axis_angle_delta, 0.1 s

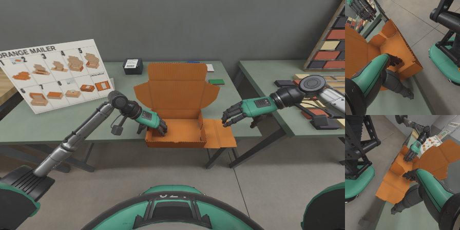R 365 -272 943, 0 11 -99, 2 99 11, 96, tips 15 -12 123, 21 106 124, 4 107 125, -12 107 121, -28 104 102. L 372 98 863, 2 10 -99, 0 99 10, 96, tips 15 12 123, 21 -105 125, 4 -107 125, -13 -107 121, -28 -104 102. Base. Head 0 48. Camera 110 0 1339, 61 0 -79, 0 -100 0

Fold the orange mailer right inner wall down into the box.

right position: 0.1 0.0 0.0; rotation: -0.76 0.64 0.05 0.2; gripper: 9.6; thumb: 0.0 0.0 0.0; index: 0.0 0.0 0.0; ring: 0.0 0.1 0.0; little: 0.0 0.0 0.1
left position: -0.1 0.2 -0.8; rotation: 0.94 0.34 -0.06 2.1; thumb: 0.0 0.0 0.0; index: 0.0 -0.2 0.0; middle: 0.0 0.4 0.1; ring: 0.0 0.0 0.0; little: 0.0 0.0 0.1
base: 0.0 0.0 0.0
